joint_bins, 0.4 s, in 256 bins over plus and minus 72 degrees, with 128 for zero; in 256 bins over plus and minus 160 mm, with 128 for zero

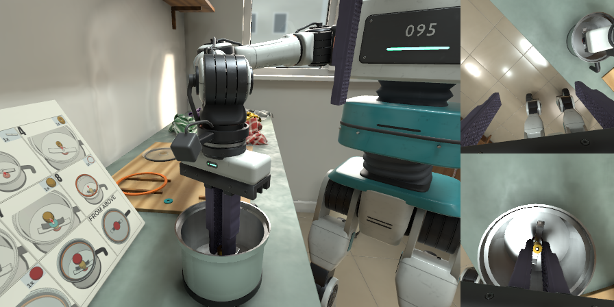R joints 80 26 -87 76 82 -87 44, 541 -146 55, 0 0 -100, 11 -99 0, 14. L joints 109 16 -84 80 -74 104 -112, 466 45 301, 0 0 -100, 0 -100 0, 128. Torso joints 379. Base. Camera 786 82 334, -71 -62 -33, -66 75 1

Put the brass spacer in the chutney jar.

126 128 128 127 127 130 128 21 128 128 128 128 128 128 128 255 128 128 128 128
